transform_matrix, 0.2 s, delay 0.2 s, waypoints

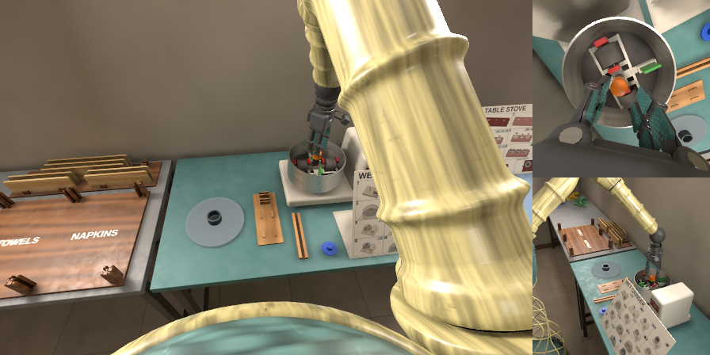R 792 -274 1062, 0 1 -100, -73 68 1, 44. Base. Camera 130 -10 1616, 69 -8 -72, -12 -99 0
matrix: -0.678 -0.735 -0.002 0.792 -0.735 0.678 0.007 -0.274 -0.004 0.006 -1.000 1.062; gripper: 0.044
base: 0.000 0.000 0.000

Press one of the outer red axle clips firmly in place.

matrix: -0.268 -0.963 -0.004 0.798 -0.963 0.268 0.004 -0.224 -0.003 0.005 -1.000 1.062
